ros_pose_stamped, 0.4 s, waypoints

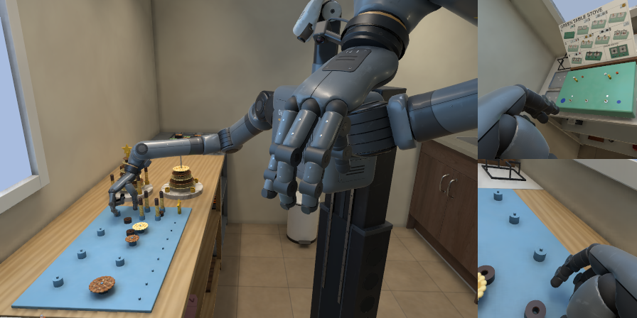R 554 -452 54, -9 32 -94, 98 18 -3, 36, tips 17 10 124, 27 81 125, 6 44 75, -13 40 67. L 393 441 476, 0 0 -100, -94 -34 0, 96, tips 17 13 122, 29 -106 123, 6 -107 125, -18 -107 121. Base. Camera 599 706 596, -38 -87 -30, -92 40 1
right_pose: {position: {x: 0.5539, y: -0.4523, z: 0.0541}, orientation: {x: -0.635, y: -0.755, z: -0.095, w: 0.137}}
right_gripper: {position: 0.0356}
right_thumb: {thumb_x: 0.0170, thumb_y: 0.0105, thumb_z: 0.1236}
right_index: {index_x: 0.0267, index_y: 0.0815, index_z: 0.1249}
right_middle: {middle_x: 0.0056, middle_y: 0.0437, middle_z: 0.0753}
right_ring: {ring_x: -0.0131, ring_y: 0.0403, ring_z: 0.0671}
left_pose: {position: {x: 0.3934, y: 0.4412, z: 0.4757}, orientation: {x: -0.819, y: 0.574, z: 0.000, w: 0.001}}
left_gripper: {position: 0.0960}
left_thumb: {thumb_x: 0.0169, thumb_y: 0.0126, thumb_z: 0.1220}
left_index: {index_x: 0.0291, index_y: -0.1060, index_z: 0.1235}
left_middle: {middle_x: 0.0056, middle_y: -0.1069, middle_z: 0.1246}
left_ring: {ring_x: -0.0180, ring_y: -0.1070, ring_z: 0.1210}
base: {forward: 0.0000, left: 0.0000, turn_left: 0.000}

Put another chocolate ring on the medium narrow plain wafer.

right_pose: {position: {x: 0.5538, y: -0.4399, z: 0.0348}, orientation: {x: -0.635, y: -0.754, z: -0.093, w: 0.141}}
right_gripper: {position: 0.0141}
right_thumb: {thumb_x: 0.0170, thumb_y: 0.0258, thumb_z: 0.1236}
right_index: {index_x: 0.0252, index_y: 0.0656, index_z: 0.1250}
right_middle: {middle_x: 0.0056, middle_y: 0.0437, middle_z: 0.0754}
right_ring: {ring_x: -0.0131, ring_y: 0.0402, ring_z: 0.0672}
left_pose: {position: {x: 0.3931, y: 0.4410, z: 0.4759}, orientation: {x: -0.819, y: 0.574, z: 0.000, w: 0.001}}
base: {forward: -0.0001, left: 0.0000, turn_left: 0.000}
